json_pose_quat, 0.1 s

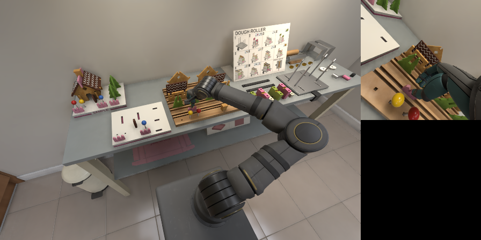R 488 -77 943, 0 0 -100, 100 0 0, 16, tips 13 25 104, 18 54 106, 4 53 105. Base. Head -18 52. Camera 11 135 1472, 59 -19 -79, -31 -95 0
{"arm": {"position": [0.488, -0.077, 0.943], "rotation": [0.002, 0.707, 0.707, 0.001], "gripper": 0.016, "thumb": [0.013, 0.025, 0.104], "index": [0.018, 0.054, 0.106], "middle": [0.004, 0.053, 0.105]}, "base": [0.000, 0.000, 0.000], "head": [-0.314, 0.907]}

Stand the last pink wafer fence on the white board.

{"arm": {"position": [0.490, -0.089, 0.933], "rotation": [0.003, 0.707, 0.707, 0.000], "thumb": [0.012, 0.025, 0.104], "middle": [0.004, 0.054, 0.105]}}
